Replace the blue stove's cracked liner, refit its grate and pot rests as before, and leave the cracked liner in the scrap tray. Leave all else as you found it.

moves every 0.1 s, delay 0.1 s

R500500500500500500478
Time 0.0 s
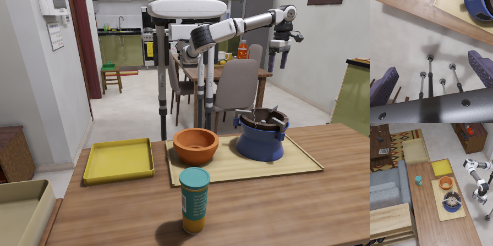C526 R607560513501600498428499431110e520524498

R499497498499500499500
R497492494497501498500
R493491488494502495500
R489493481491503493500
R486497475488504490500
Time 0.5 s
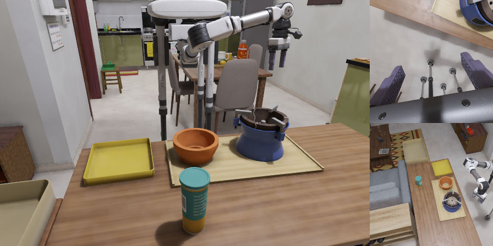C526 R605557509505600492426499432088e517523498

R484498472486505489500
R484499471485505489500
R484499471486505489500
R484500472486504489500e466514498
R483499472486505489500e469523495
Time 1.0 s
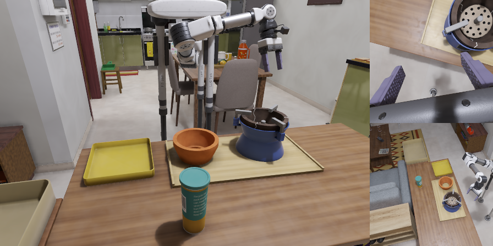C526 R598557497520593470421497439088e499522499

R484499471486505489500e469522497
R484499471485505489500e468515501
R484499472485505489500
R485499474487505489500
R488500479490503492500
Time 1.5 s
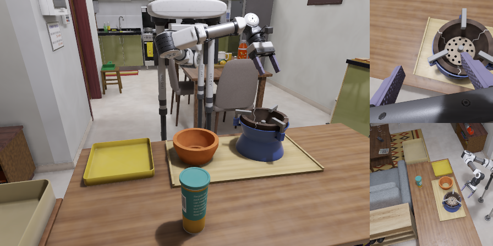C526 R588556481534575443415499447088e482531499

R492500485493502495500
R496499492496501497500
R498499497498501498500
R499500500
hold
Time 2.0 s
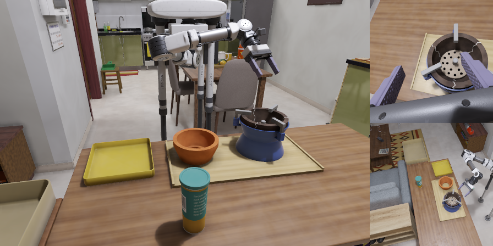C526 R585556475538567436414500450088e475534500

R500500500500500501497
R502504499500498500500
R504510497500496500500
R508522494500493500500
R513533491500488500500
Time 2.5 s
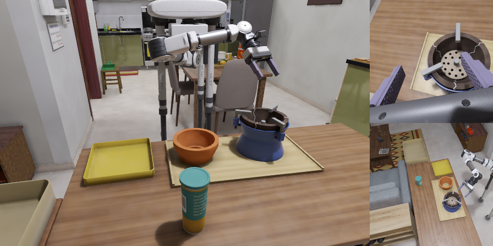C526 R586558475539567437415500448088e475536500

R517541489500485500500
R518543489500484500500
R515536491500487500500
R510525494500490500500
R505514497
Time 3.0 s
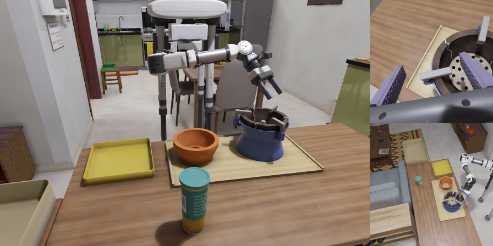C526 R593576470552567447429500430085e473550498

hold
R501501500
hold
hold
R500503499
R499508499
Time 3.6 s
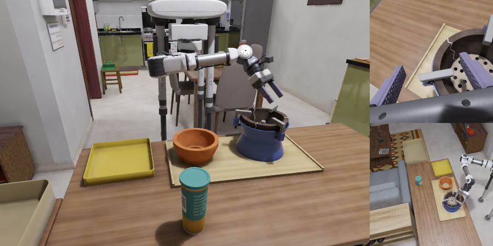C526 R595580469554567449432499427085e473553498

R499517499
R500525500
R500526501
R500520501
R500511501
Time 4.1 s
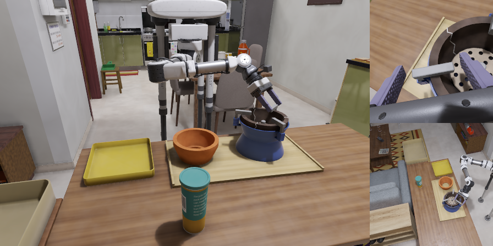C526 R594590468554567449432499427085e472558498

hold
hold
R500500499500499500460
R500500499500499500460
R500500500500500500460
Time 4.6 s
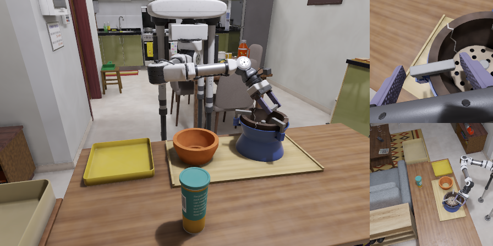C526 R595591468555567450433499426085e472560498

hold
R500500500500500500460
R500500500500500500490
R500500500500500500490
R500500500500500500490
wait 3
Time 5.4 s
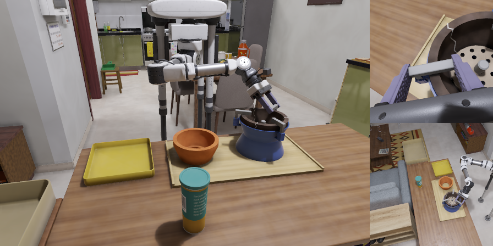C526 R595592468555567450432500426062e472560498

hold
R500496500
R500491500
R500483500
R500479500500501500500
R499482500500505500500
R498489501500509500500
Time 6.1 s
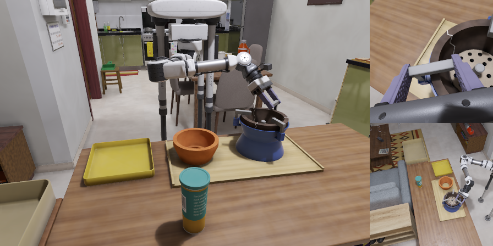C526 R595586468554567449432500427062e472557498

R497495502500514500500e512488496
R496498502500518500500
R496499502500520500500
R497499503500521500500
R497500503499521500500
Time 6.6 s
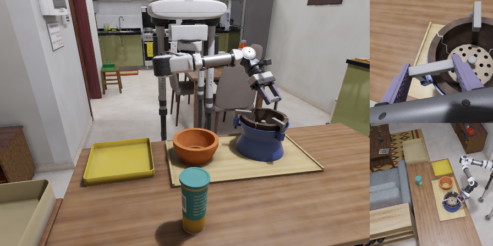C526 R593583469540567438416500446062e480552495

R497500503499521500500
R497500503500521500500
R497500504500521500500
R497500505500520500500e531481499
R498500505500520500500e529468502
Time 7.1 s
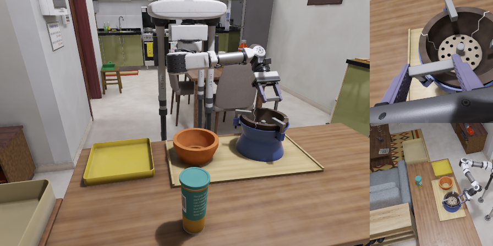C526 R592583471515567427402500480062e495548492

R498500505500520500500e531461506
R498500504500521500500e532465508
R499500504500521500500e532480506
R500499505500521500500e531486506
R500500505500520500500e530487507
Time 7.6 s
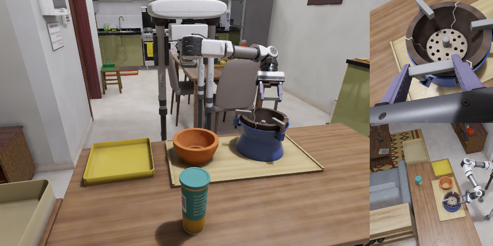C526 R591583474488567426401500516062e510533494

R500500504500520501500e529484509
R500500505500521501500e528486509
R500500505500521500500e527492508
R501500505500520500500e524496507
R501500504500518500500e522495508
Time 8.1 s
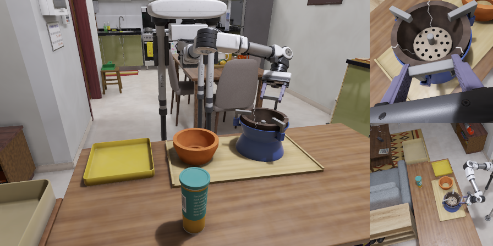C526 R591583476463567436414500550062e525527498

R501499503500514500500e516496506
R501499502500509500500
R500500501500504500500
hold
R500500500
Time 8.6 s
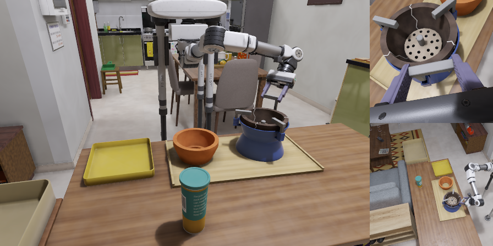C526 R591583478450567445426500568062e532526500

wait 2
R501501502
R501503503
R501504502
R501505499
R500504499
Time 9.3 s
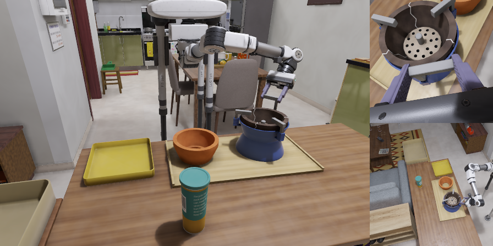C526 R591584478450567445426500568062e533527500

R500504499
R500504500e501498501
R500505500e502495503
R500505500e502493504
R500506500e502494503
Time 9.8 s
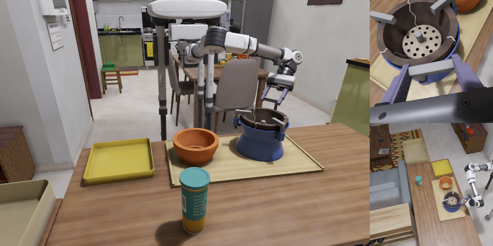C526 R592586478450567445426500567062e533526501

R500506500
R500506501
R500506501
R500506500
R500506500
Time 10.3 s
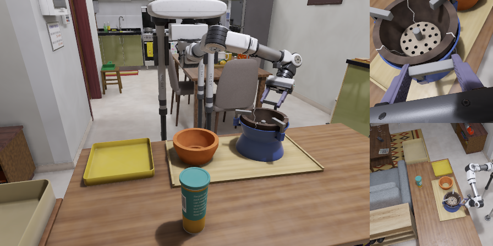C526 R592589478450567445426500568062e534526501

R500506500
R500506500
R500506500
hold
R500500500
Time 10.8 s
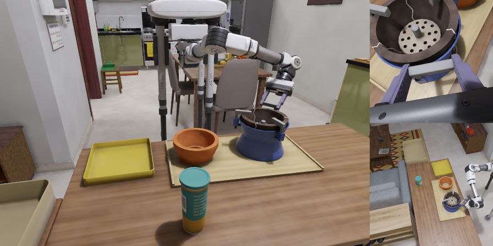C526 R592592478450567445426500568062e535527501

hold
hold
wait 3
R500500500500500500521
hold
hold
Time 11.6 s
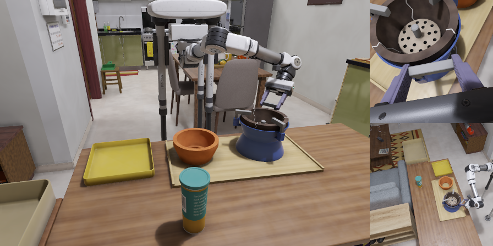C526 R592592478450567445426500567062e535527501

hold
hold
hold
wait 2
R500493499
R499485499500500500503
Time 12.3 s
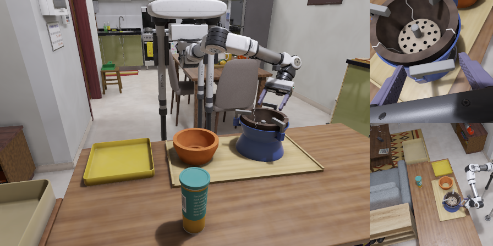C526 R592592478450567445426500567083e535527501

R494476496500498500500
R486474492500494500500
R474481483500488500500
R464491477501483500500
R457498473501481500500e432497493
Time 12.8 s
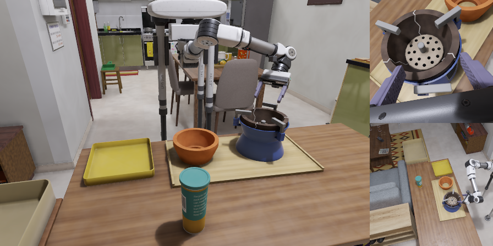C526 R584582473457567440419500558086e526519502

R456500473501480499500e424512491
R456501473501480499500e422519495
R459500475500481500500e427524500
R469500481500486500500e444520504
R480500487500491500500e464511506
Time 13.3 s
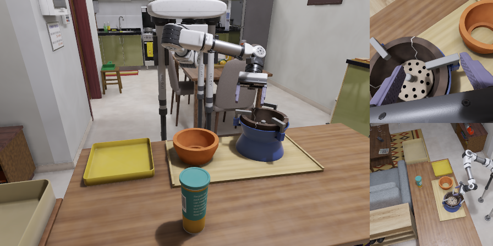C526 R563581460479568429404500528086e489524500

R491500494
hold
R500501500500500500500
hold
hold
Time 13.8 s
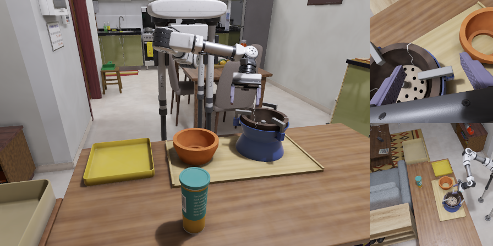C526 R559581458484568428403500522086e479526501

R499504499
R499510498500499500500
R500518499
R500523500
R500521500
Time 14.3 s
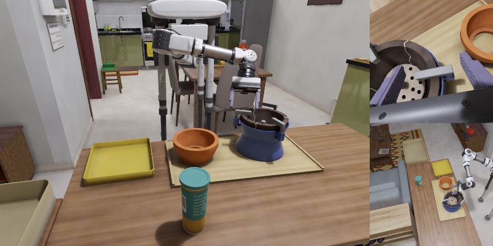C526 R559586457484568428402500521086e479528501

R500515500
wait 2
R500500500
R500500500500500500460
R500500500500500500460
R500500500500500500460
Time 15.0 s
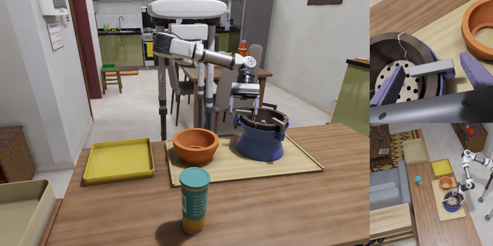C526 R559592457484568428402500522086e480532499

hold
R500500500500500500460
R500500500500500500490
R500500500500500500490
R500500500500500500490
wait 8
R500496500
R500491500
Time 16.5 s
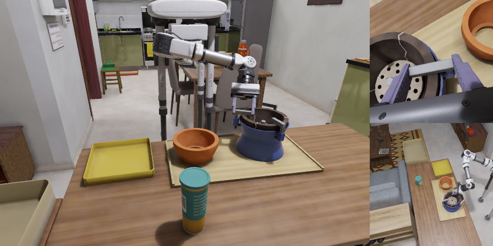C526 R559592457484568428402500521062e480532499

R500483500
R500479500
R500482501500496500500
R501489502500491500500e485504504
R501495503500486500500e477515503
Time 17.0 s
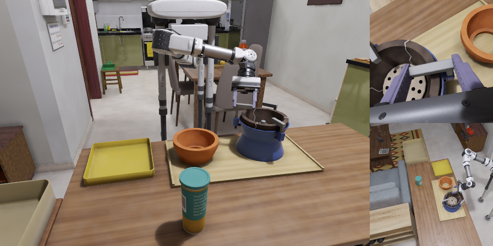C526 R559584458486568428402500520062e478528501

R502499503500482500500e473516506
R502500504500480500500
R501500505500479500500
R501499505500479500500
R500500505500479500500
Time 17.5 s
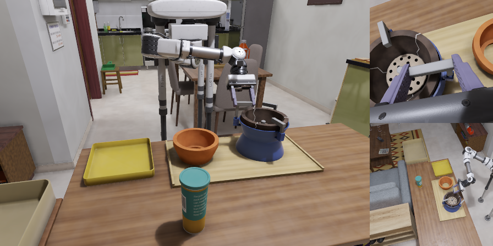C526 R560583459508568427401500489062e465534505

R500500505500480499500
R500500505500480499500
R500500505500479500500
R499500505500479500500
R499500505500479500500
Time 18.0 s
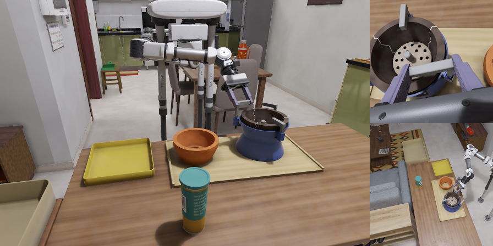C526 R560583462533567434411500455062e450538514

R498500505500480500500
R498500504500480500500
R498500504501479500500
R497500504501479500500
R497500504500479500500
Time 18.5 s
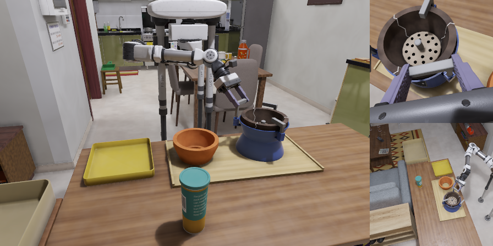C526 R559583464554568450433500426062e441542522

R497500504500479500500
R497501504500479500500
R497501503500480500500
R497501503500481500500
R498500502500485500500
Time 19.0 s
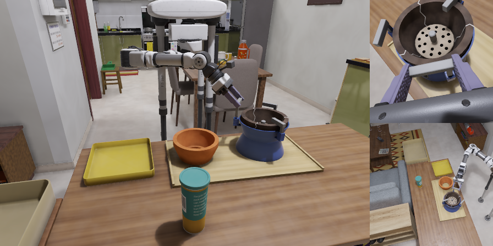C526 R557583466569567473463500407062e437551525

R499500502500490500500
R499500501
hold
hold
hold
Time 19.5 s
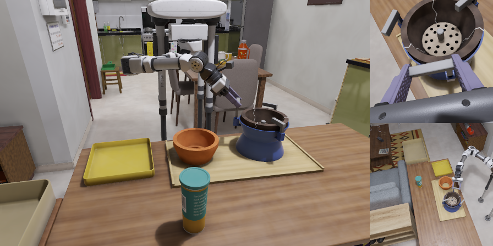C526 R556583467572567484478500403062e438557524

hold
R499501500
R498503500501500500500
hold
R500503499
R501503500
R500504500
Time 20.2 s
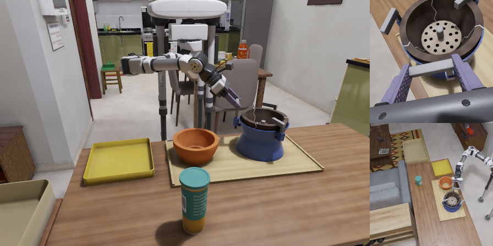C526 R556584466572568484478501403062e438557524

R500504500
R500505500
R500506500
R500506500
R500505500
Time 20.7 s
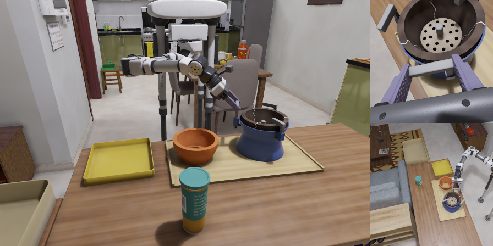C526 R556587466572568484477501403062e438559524

R500505500
R500505500
R500505501
R500505501
R500506501
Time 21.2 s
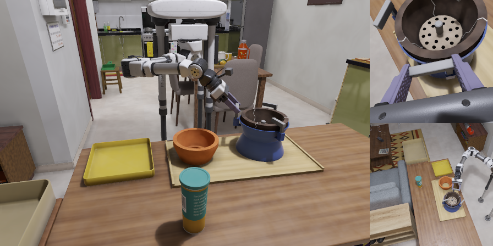C526 R556589466572568484477501403062e438560524

R500506501
R500504501
R500502501
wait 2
R500501501500500500521
hold
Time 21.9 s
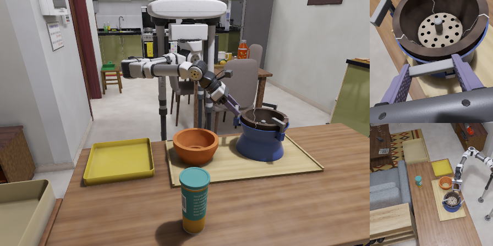C526 R556591466572567484477501403062e437561524

hold
hold
hold
hold
hold
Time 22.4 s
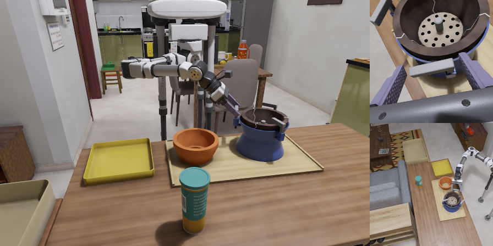C526 R556592467572567484477501403083e437561524

hold
R500494499
R501488499500499500500
R503479496500498500503
R507475492500496500500
R516479484500492500500
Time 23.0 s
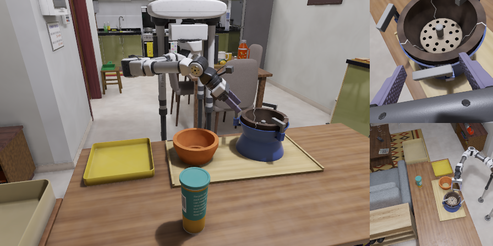C526 R557586465572567485479501402083e438559523

R526488476500488499500
R533495469500485499500
R535499465500483499500
R536500464500483499500
R536501464500483499500
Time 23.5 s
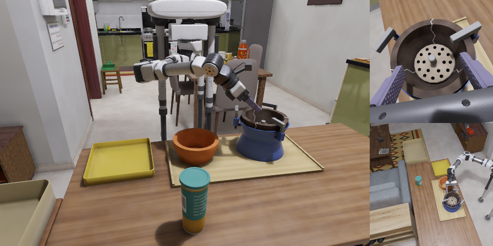C526 R571581452575566503503501400086e455561507

R535501466499484499500
R532500469499485499500
R523500476499489499500
R515500484499493499500
R506500492
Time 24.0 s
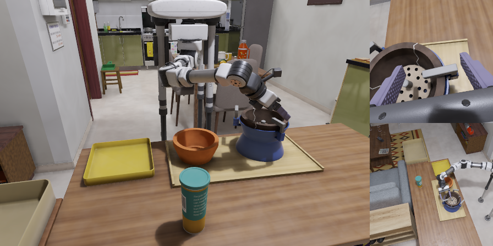C526 R586581437573565522529500404086e485562493

hold
hold
hold
hold
hold
R501504500
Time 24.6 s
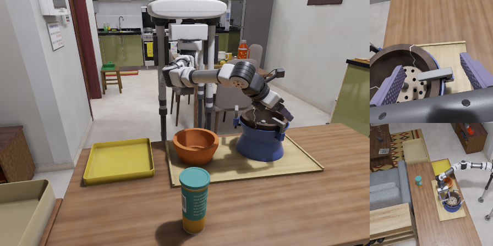C526 R587581436573565522530500405086e489561492

R501510501
R501518501
R500523501
R501522500
R500515500
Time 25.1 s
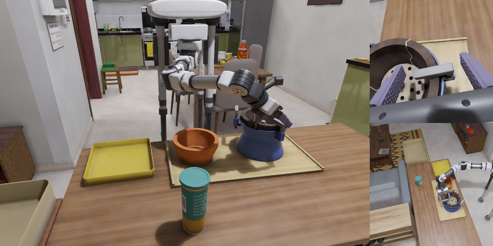C526 R587588436573565522530500404086e489565493

R500507500
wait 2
R500500500500500500460
R500500500500500500460
R500500500500500500460
hold
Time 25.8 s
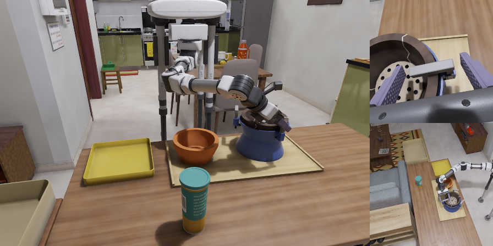C526 R587591436573565522530500404080e488567493

R500500500500500500460
R500500500500500500490
R500500500500500500490
R500500500500500500490
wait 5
R500496500
R500491500
R500483500
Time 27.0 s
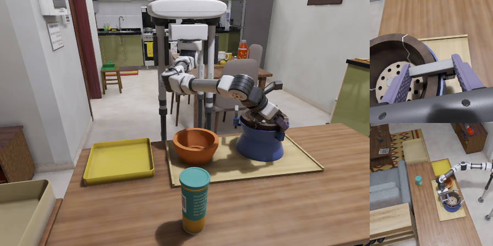C526 R587590436573565522530500404062e488567493

R501480500500501500500
R501482500500504500500
R502488500500509500500
R503495500500514500500
R504498499500518500500
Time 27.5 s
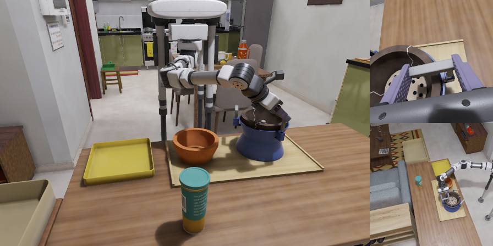C526 R588582436574565516521500402062e487563493

R504500499500520500500
R504500499500520500500
R504500499500520500500
R504499498500521499500
R504499498500521499500
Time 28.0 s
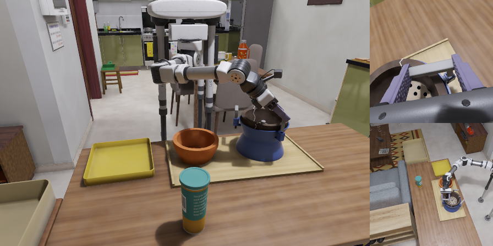C526 R590582435575565490487500401062e476559496

R504500497500521500500e493468505
R504500497500521500500e497463505
R503500497500521500500e501463505
R503500497500520500500
R503500496500520500500
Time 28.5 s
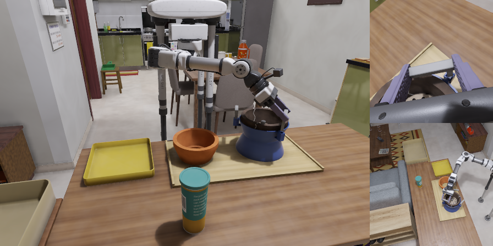C526 R592583434567565464452500412062e473544499

R503499496500521500500
R502499496500522500500
R502499495500521500500
R502500495500521500500
R502500495500521500500e519505493
